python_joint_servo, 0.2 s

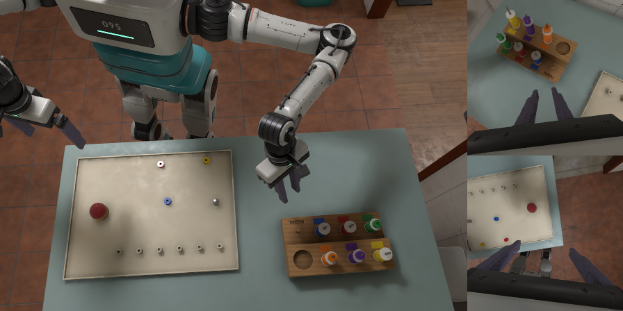R joints 110 22 -84 91 -71 103 -108, 435 -68 243, 0 0 -100, 0 -100 0, 128. L joints 104 92 -97 115 73 -92 -104, 391 530 118, 19 29 -94, 82 -57 -1, 35. Torso joints 392. Base. Camera 691 455 1030, -37 -10 -92, -25 97 0
right.servo_j([1.924, 0.383, -1.472, 1.581, -1.233, 1.790, -1.889])
right.gripper.move(0.128)
left.servo_j([1.808, 1.609, -1.687, 1.999, 1.266, -1.609, -1.818])
left.gripper.move(0.035)
torso.move(0.392)
base.move(0.000, 0.000, 0.000)

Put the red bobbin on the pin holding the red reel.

left.servo_j([1.771, 1.551, -1.679, 2.126, 1.274, -1.628, -1.636])
